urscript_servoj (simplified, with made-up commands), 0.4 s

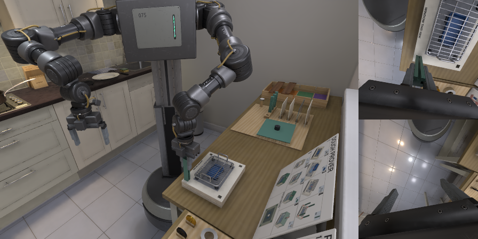R joints 81 36 -103 101 -74 -11 154, 490 -258 1003, 0 0 -100, 0 100 0, 110. L joints 68 11 -110 76 -61 -16 119, 483 111 862, 1 0 -100, 59 81 0, 20. Torso joints 931. Base. Camera 1103 129 1413, -88 -5 -47, -3 100 -6
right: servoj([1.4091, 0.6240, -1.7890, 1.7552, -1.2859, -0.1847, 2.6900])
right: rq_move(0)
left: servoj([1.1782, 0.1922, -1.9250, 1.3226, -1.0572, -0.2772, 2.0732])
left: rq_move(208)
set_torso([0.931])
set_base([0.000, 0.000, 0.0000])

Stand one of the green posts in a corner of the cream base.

right: servoj([1.4088, 0.6179, -1.7896, 1.7368, -1.2847, -0.1772, 2.6785])
left: servoj([1.1503, 0.1756, -1.9357, 1.2566, -1.0244, -0.2672, 2.0283])
left: rq_move(234)
set_base([0.000, 0.000, -0.0002])
